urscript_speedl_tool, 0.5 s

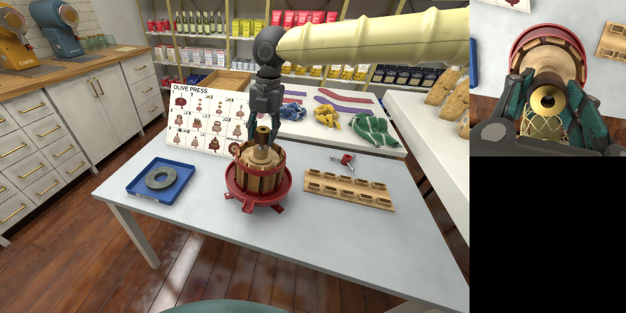R 84 324 490, 0 100 0, 92 -1 -40, 50. Head 11 40. Camera 1352, 0 64 77, 100 0 0

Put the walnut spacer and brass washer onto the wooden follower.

speedl(in_tool([0.001, 0.001, 0.057, 0.00, 0.00, 0.00]), a=5)
rq_move(162)
set_head([0.00, 0.00])
